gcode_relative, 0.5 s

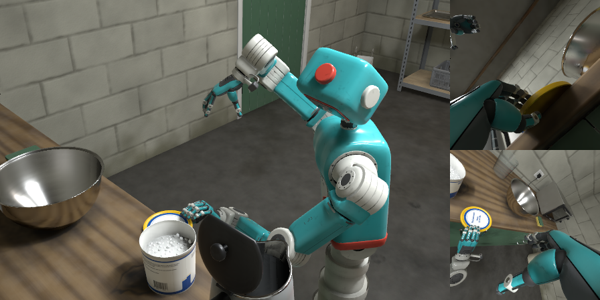R 338 -23 1145, 1 0 -100, 100 -4 1, 63, tips 10 -8 81, 14 69 82, 3 70 83, -8 70 80, -19 69 68. L 431 59 905, 79 61 -3, -2 -2 -100, 18, tips 10 -16 82, 14 -44 83, 3 -45 83, -8 -45 80, -18 -45 72. Camera 330 919 1585, 0 -87 -49, -100 0 -1

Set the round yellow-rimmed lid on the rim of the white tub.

T2 G91 G1 X-0.9 Y-0.9 Z0.7 A0.0 B0.0 C0.0 S0.0
T2 M100 (thumb) 0.1 -7.8 0.1
T2 M100 (index) 0.0 8.9 0.2
T2 M100 (middle) 0.0 8.4 0.1
T2 M100 (ring) 0.0 10.3 0.1
T2 M100 (little) -0.3 9.4 0.1
